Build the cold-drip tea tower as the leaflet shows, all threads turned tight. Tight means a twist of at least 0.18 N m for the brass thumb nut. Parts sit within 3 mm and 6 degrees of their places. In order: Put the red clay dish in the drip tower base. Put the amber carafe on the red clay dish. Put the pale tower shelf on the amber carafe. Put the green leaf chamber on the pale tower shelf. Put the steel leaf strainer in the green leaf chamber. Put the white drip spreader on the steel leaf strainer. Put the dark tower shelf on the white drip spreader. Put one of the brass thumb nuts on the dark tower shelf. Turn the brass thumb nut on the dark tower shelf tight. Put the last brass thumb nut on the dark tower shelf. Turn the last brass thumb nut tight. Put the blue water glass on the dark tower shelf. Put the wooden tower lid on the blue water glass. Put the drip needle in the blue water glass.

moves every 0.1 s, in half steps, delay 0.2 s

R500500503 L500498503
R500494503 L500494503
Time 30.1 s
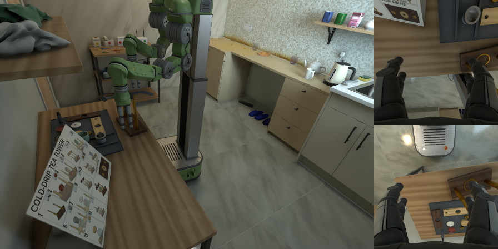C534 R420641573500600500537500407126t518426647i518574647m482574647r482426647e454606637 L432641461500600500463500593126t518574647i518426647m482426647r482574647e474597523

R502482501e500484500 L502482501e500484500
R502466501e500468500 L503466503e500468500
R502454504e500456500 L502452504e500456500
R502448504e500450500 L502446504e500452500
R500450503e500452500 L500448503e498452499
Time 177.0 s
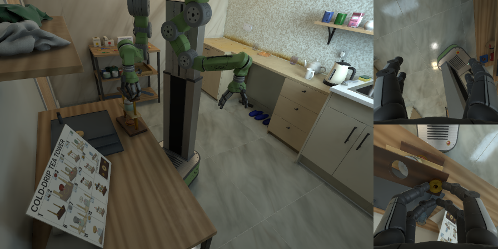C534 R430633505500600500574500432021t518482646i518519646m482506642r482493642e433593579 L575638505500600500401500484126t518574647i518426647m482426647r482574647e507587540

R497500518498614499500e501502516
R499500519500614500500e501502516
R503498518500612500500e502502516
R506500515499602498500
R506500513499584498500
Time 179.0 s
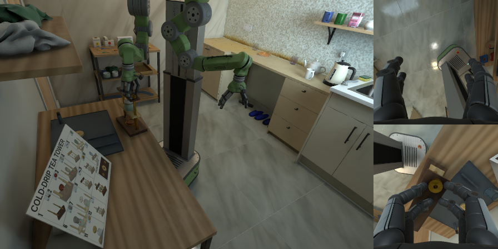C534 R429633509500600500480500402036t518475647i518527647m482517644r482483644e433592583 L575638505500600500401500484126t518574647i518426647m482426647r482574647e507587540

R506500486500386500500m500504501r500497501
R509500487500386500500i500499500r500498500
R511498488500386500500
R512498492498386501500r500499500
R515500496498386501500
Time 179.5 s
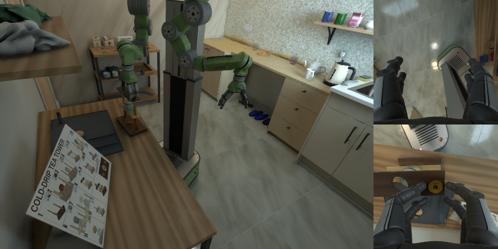C534 R431633505500600501576500435037t518474647i518527647m482526647r482475646e433586580 L575638505500600500401500484126t518574647i518426647m482426647r482574647e508587540

R516498499500388500500e502496499
R518498503500386500500e502498499
R516500506500386500500e501504504
R515500510500386500500e502500508
R512500513500386500500e501500512
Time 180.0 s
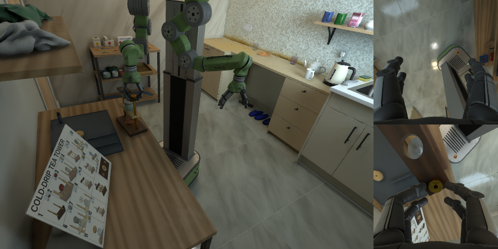C534 R435633504500600500594500534036t518474647i518526647m482526647r482474646e433584580 L575638505500600500401500484126t518574647i518426647m482426647r482574647e508587540

R511498516500386500500e501500512
R507500519500386500500e500504515
R503500518500386500500e499500517
R499500519500384500500e499504517
R497500518500386500500e498506515 Le498494501
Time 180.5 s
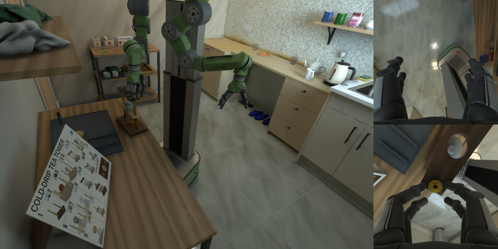C534 R438633508500600500516500599036t518474647i518526647m482526647r482474646e433585584 L575638505500600500401500484126t518574647i518426647m482426647r482574647e508587540

R492500517500386500500e498506515
R488498516500386500500e498498515
R487500514500386500500e499500511
R486500510501384502500e500502506
R483500507501388502500e499498504 Le500504500
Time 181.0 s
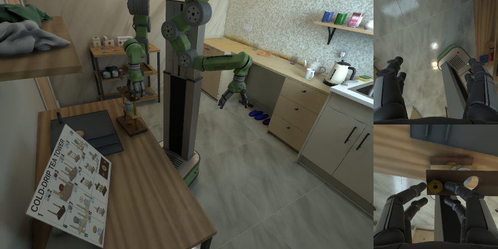C534 R436633512500600500421500562036t518474647i518526647m482526647r482474646e433585588 L575638505500600500401500484126t518574647i518426647m482426647r482574647e507586540

R484498502500400500500e501498502
R486500502502418499500
R492500500500452500500
R498500501500484500500
hold
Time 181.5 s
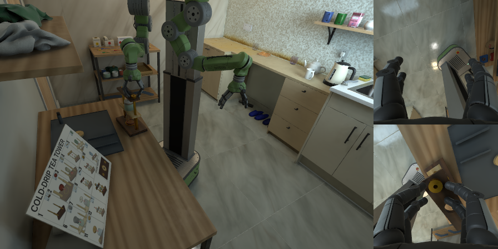C534 R432633513500600500402500478036t518474647i518526647m482526647r482474646e433585588 L575638505500600500401500484126t518574647i518426647m482426647r482574647e507587540

R501498502500500500500
hold
Rt500503500i500497500m500497500r500502500
Rt500509500i500491500m500492500r500508500
R498498501t500512500i500488500m500488500r500511500
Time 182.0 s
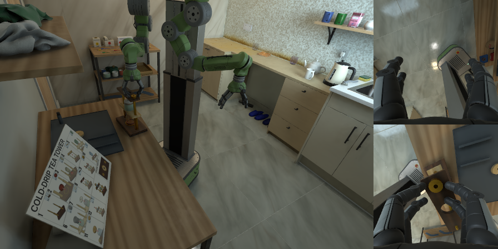C534 R432633513500600500403500475036t518474647i518526647m482526647r482474646e433584588 L575638505500600500401500484126t518574647i518426647m482426647r482574647e507587540

R498498501500502500500t501504499i500495499m500495499r500505499
R499498502500504500500t501506497i500490496m500491497r500508497
R499500502500504500500t500511494i500484493m500488494r500512494
R501500502500510500500t500512495
R504498501500532500500t500513495i500484494m500491496r500509497
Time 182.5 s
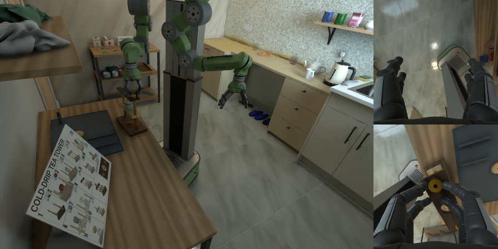C534 R432633513500600500403500477024t519480647i518519646m482514645r482485645e433584588 L575638505500600500401500484126t518574647i518426647m482426647r482574647e508587540

R509498502498560501500t500513496m500496499
R513498501498586501500
R514498498500600500500
R512498497500582500500
R507498496500554500500
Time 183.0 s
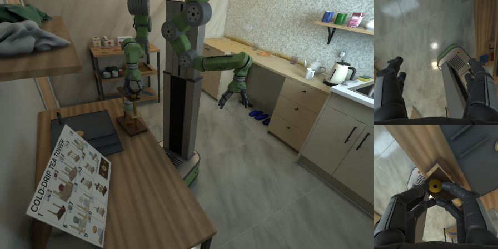C534 R435633513500600500404500527021t518481646i518518646m482506642r482493642e433588587 L575638505500600500401500484126t518574647i518426647m482426647r482574647e508587540

R503498497500540500500
R503498497500538500500
R503498497498538501500
R503498497498538501500
R501498498500538500500
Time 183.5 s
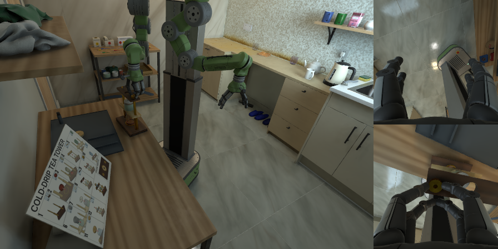C534 R437633512500600501428500569021t518481646i518519646m482506642r482493642e433590585 L575638505500600500401500484126t518574647i518426647m482426647r482574647e507587540

R501498498500536500500
R501498498500538500500
R501498498500538500500
R501500496500538500500e501502496
R501498496498542501500
